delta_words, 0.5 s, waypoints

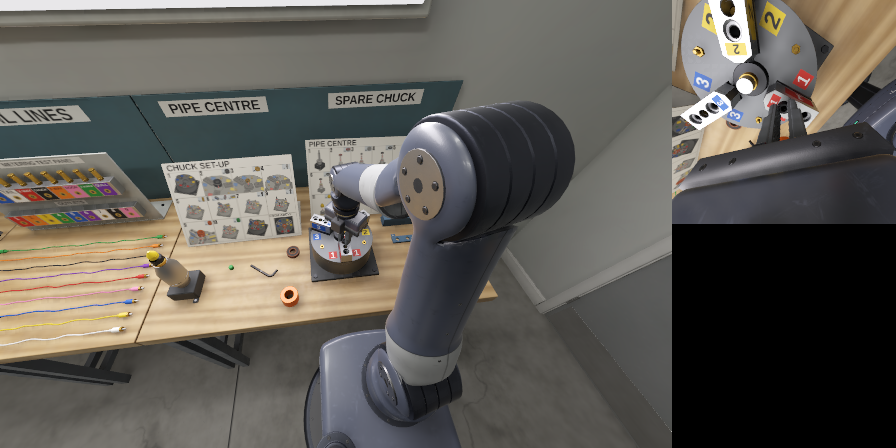R 26 547 399, 0 100 -1, 80 -1 -61, 14. Base. Head -5 50. Camera 699, 0 77 64, 100 0 0

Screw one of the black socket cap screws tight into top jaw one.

R right 0 cw 66 tipright 1 close 14 B500500500
